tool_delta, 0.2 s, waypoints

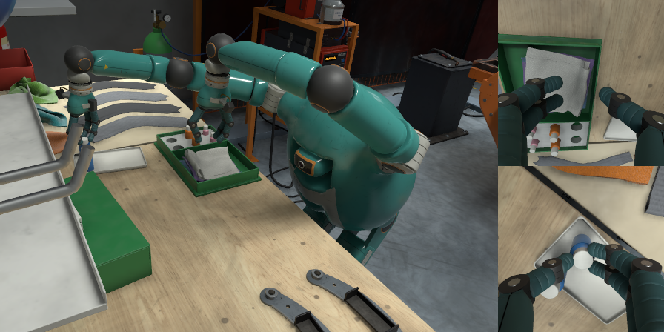R -438 576 1077, -9 100 3, 33 0 95, 14, tips 0 -16 144, 12 15 146, -12 15 146. L -70 500 988, -11 99 0, -85 -9 -51, 39, tips 0 29 145, 12 -28 146, -12 -28 146. Base. Camera 654, 4 51 86, 100 -7 0

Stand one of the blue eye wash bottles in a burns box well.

R500500495500500500486t500508497i500495498m500494498 L500500500500500500499t500499500i500501500m500500500
